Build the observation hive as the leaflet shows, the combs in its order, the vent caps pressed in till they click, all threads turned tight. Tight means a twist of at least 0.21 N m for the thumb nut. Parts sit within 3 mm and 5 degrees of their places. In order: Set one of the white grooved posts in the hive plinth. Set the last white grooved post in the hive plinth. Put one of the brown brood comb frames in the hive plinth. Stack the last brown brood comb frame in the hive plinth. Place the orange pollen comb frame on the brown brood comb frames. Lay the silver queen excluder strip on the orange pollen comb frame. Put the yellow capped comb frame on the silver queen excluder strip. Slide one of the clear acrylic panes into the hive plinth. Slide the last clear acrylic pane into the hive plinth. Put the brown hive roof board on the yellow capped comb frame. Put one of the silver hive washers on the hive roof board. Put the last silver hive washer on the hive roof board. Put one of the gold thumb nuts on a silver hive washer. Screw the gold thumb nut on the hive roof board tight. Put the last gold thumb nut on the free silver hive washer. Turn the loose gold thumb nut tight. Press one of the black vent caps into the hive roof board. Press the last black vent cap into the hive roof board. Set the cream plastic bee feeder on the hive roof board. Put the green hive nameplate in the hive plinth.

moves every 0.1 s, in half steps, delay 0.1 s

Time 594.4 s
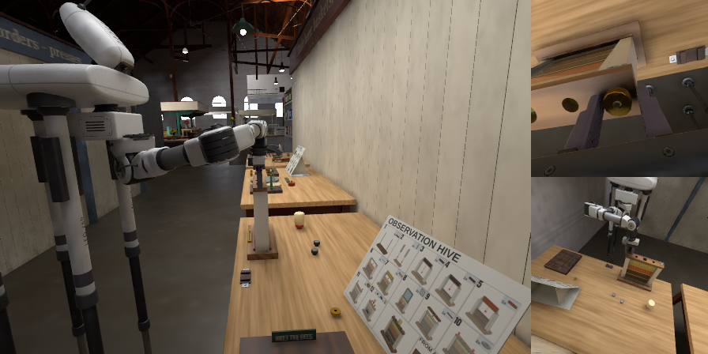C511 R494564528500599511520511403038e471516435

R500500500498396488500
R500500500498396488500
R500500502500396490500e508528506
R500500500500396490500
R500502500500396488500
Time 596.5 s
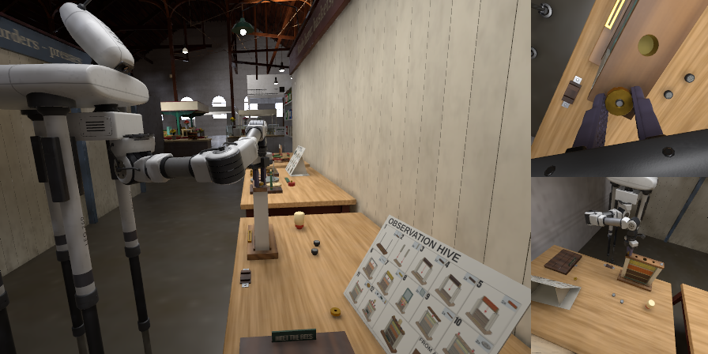C511 R494563528500599511575493566028e474528437

R498500498500540506500
R498500498500540506500
R498500498500542504500
R498500498500538504500
R498500498500524504500
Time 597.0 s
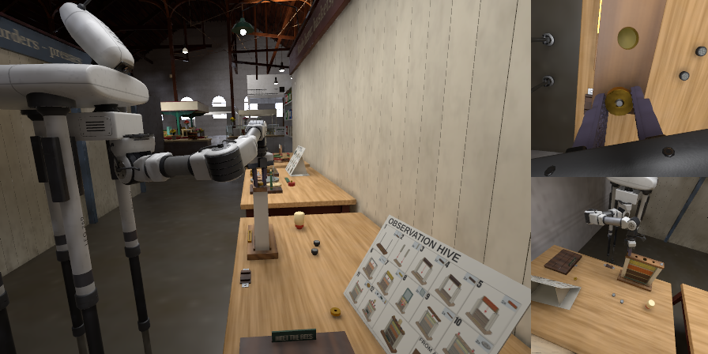C511 R494564528501599511593495535027e474526436

hold
hold
R498500498500504502500
R498502498500510504500
R498502498500522504500
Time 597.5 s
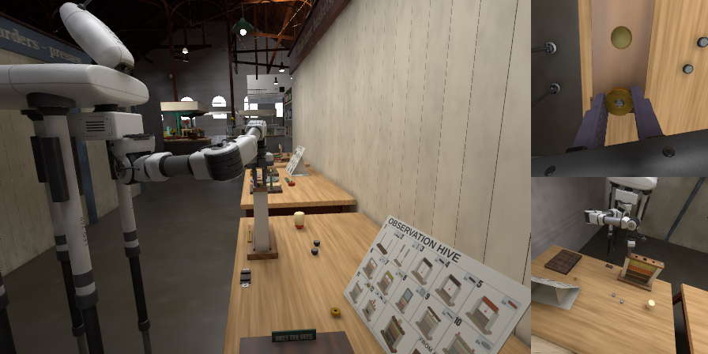C511 R494564528500599511596496529027e474526436

R498502498500534506500
R498500498498540506500
R498500498498540506500
R498500498500540506500
R498500498500538508500
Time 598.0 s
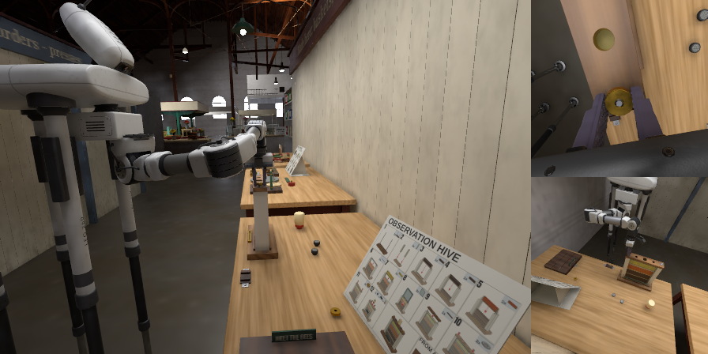C511 R494564528501599511600499499027e473524436

R498500498500524506500
R498500498500510504500
hold
hold
R498500498500502504500
R498500498500508504500
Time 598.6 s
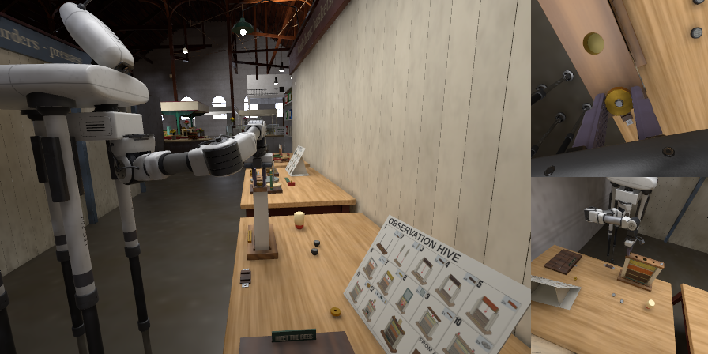C511 R494564528501599510599501484027e473523435

R498500498500522506500
R498500498502534506500
R498500498502538508500e500504500
R498500498502540508500
R498500498502540508500
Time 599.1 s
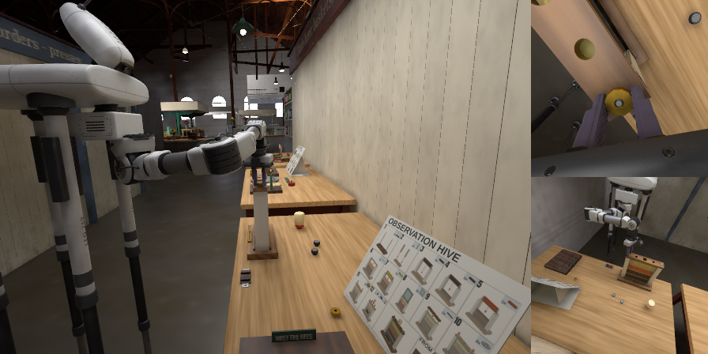C511 R494564528501599511593503464027e473522435

R498500498500538508500
R498500498500524506500
hold
R498500498502502504500
hold
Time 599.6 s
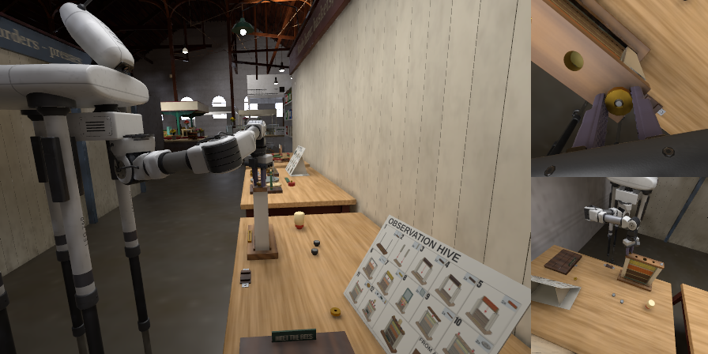C511 R494564528501599510581505442027e473521435

R498500498502508504500
R498500498502544508500
R498500500504584512500
R498500500503606514500
R498500500503610514500
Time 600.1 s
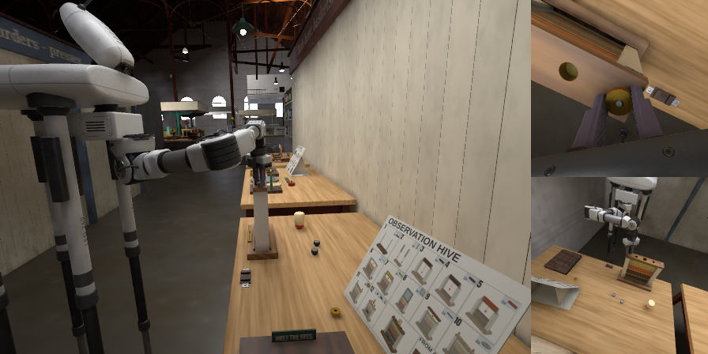C511 R494564528501599510558508419028e472518435

R500500500503610514500
R500500500503608514500
R500500500503608514500
R500500500504610512500e490476494
R500500500502610512500
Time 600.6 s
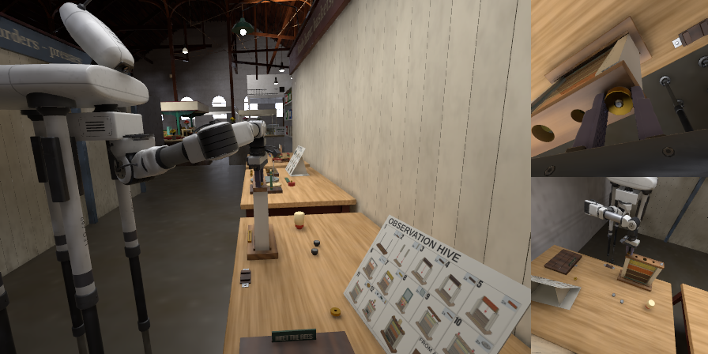C511 R494564528501599511452510413028e470509435

R500500498502610512500
R500500498502610512500
R500500498502602512500
R500498498502566508500
R500500500500474498500
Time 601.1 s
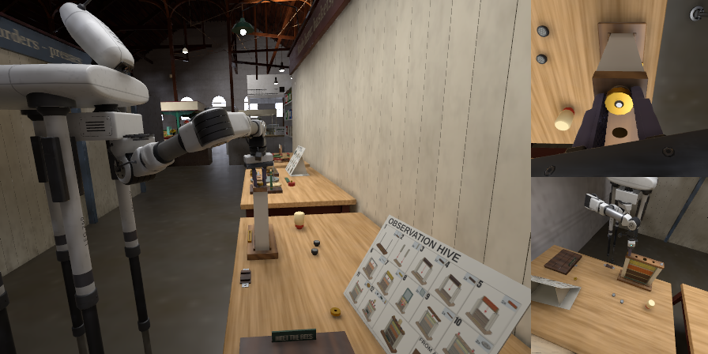C511 R494564528502599511401503487028e467501436

hold
hold
hold
hold
R500500500500508498500
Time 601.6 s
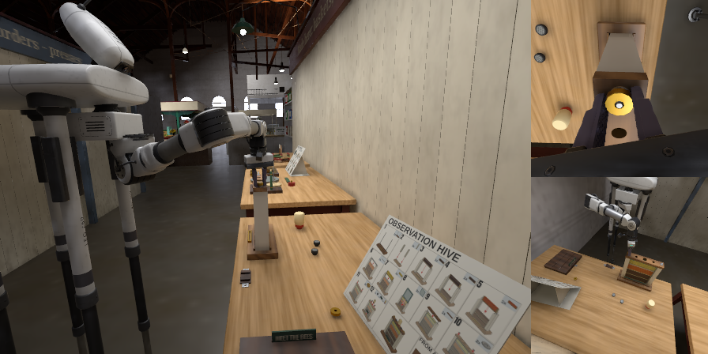C511 R494564528500599511404504472027e468503435

R500500500500518500500
R500500500500526502500
R500500500500528502500
R500500500500520502500
R500500500500498500500
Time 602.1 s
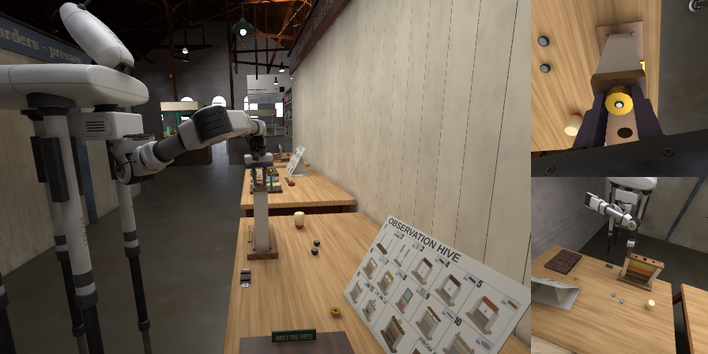C511 R494564528501599510401503487027e467501436

hold
hold
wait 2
R500500500500498498511
hold
hold
